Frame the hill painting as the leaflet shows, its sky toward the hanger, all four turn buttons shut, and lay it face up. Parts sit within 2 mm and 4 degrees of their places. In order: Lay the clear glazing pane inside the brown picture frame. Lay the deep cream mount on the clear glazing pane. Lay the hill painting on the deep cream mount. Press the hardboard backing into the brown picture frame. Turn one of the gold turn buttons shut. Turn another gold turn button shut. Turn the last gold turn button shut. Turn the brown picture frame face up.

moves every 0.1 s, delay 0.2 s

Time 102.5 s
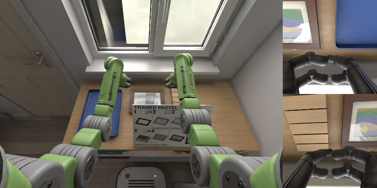C556 R553678382504599512400504505000t500500647i518511608m482511608r482488608e548621297 L465678386502597524400501505000t500500647i518489608m482489608r482511608e454629294 E500556

hold
hold
hold
hold
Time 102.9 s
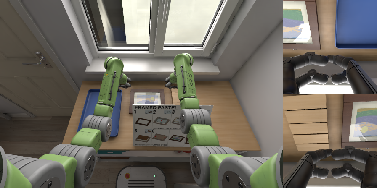C556 R553678382504599512400504505000t500500647i518511608m482511608r482488608e548621297 L465678386502597524400501505000t500500647i518489608m482489608r482511608e454629294 E500556

hold
hold
hold
hold
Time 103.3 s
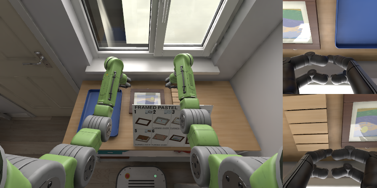C556 R553678382504599512400504505000t500500647i518511608m482511608r482488608e548621297 L465678386502597524400501505000t500500647i518489608m482489608r482511608e454629294 E500556

done
